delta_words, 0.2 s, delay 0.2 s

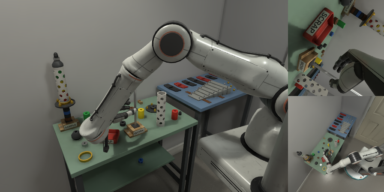R -68 455 833, 77 10 63, -64 6 77, 38, tips 21 37 177, 30 96 178, 5 96 178, -18 97 173, -40 100 155. Base. Camera 1330, 0 42 91, 100 0 0

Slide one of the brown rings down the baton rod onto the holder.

R left 18 up 16 near 14 tipaway 0 open 3t500499500i500501500m500501500r500501500l500501500 B500500500
